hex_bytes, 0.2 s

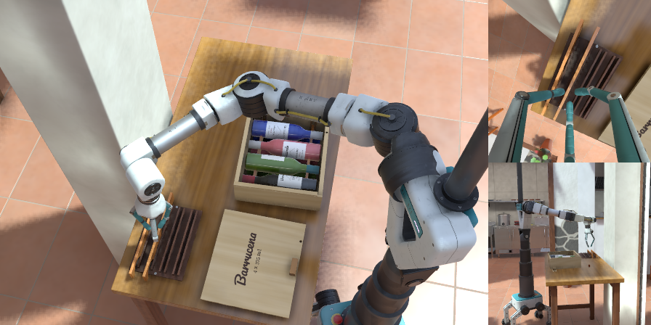R -306 1501 692, -9 100 -2, 95 8 -32, 25, tips 0 -19 200, 16 9 199, -16 10 199. Base. Camera 1611, -2 85 52, 100 3 0

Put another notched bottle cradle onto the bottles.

85A7F488B76F82F767DBE800800800800800800800800800800800800
